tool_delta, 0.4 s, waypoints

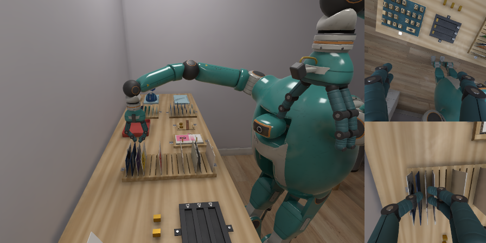R -204 441 816, 2 100 1, 100 -2 8, 8, tips 0 -13 145, 12 12 146, -12 12 146. L 266 173 381, 0 100 0, -34 0 94, 126, tips 0 75 145, 12 -74 147, -12 -74 147. Base. Camera 580, 0 40 92, 100 0 0

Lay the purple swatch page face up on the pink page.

R494503524500500499500t500500500i500500500m500500500 L500500500 B500500500
